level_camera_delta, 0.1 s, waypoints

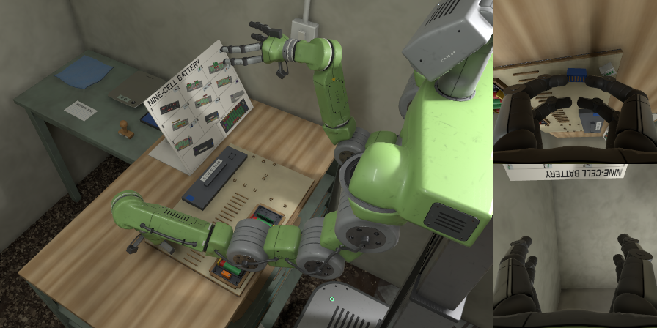R -19 661 1047, -84 18 51, -52 0 -85, 126, tips 18 -74 147, 18 74 147, -18 74 147, -18 -74 147. L -233 1074 664, 22 94 26, -75 -1 67, 22, tips 18 21 131, 18 -17 131, -18 -12 128, -18 12 128. Base. Camera 1120, 0 75 67, 100 0 0

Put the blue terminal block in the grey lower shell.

R500500500 L502491501500500500486t500496498i500506497m500499500r500501500 B500500500
